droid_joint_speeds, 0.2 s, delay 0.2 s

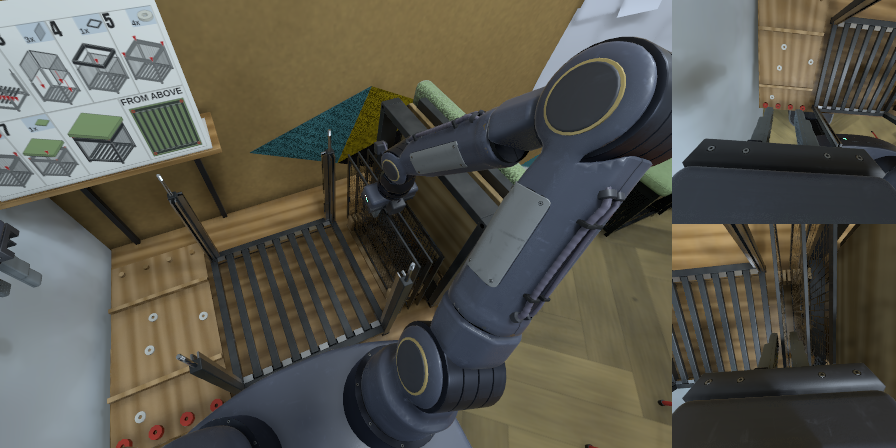R joints 15 18 2 118 -37 29 15, 430 -306 278, 25 -2 -97, 0 -100 2, 16. L joints -30 5 -40 95 -17 78 -6, 394 334 462, 0 0 -100, 0 -100 0, 30. Torso joints 578. Base. Camera 39 -28 881, 53 -22 -82, -38 -92 0

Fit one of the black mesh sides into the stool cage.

[-0.02, 0.01, -0.01, -0.01, -0.01, 0.03, 0.03, 0.86, 0.00, 0.00, 0.00, 0.00, 0.00, 0.00, 0.00, 0.72, 0.000, 0.000, 0.000, 0.00]
